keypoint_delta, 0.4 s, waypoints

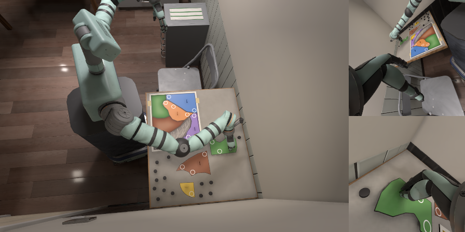R 367 1108 262, 20 98 2, 9 0 -100, 0, tips 13 34 105, 18 46 105, 4 46 105. L -49 854 880, 0 100 0, -57 0 82, 81, tips 13 10 103, 18 -89 104, 3 -90 105. Base. Camera 1137, 4 93 36, 100 -4 0

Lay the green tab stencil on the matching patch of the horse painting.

R496463500498501504500501504t501507498i500495498m500498499 L500500500 B500500500
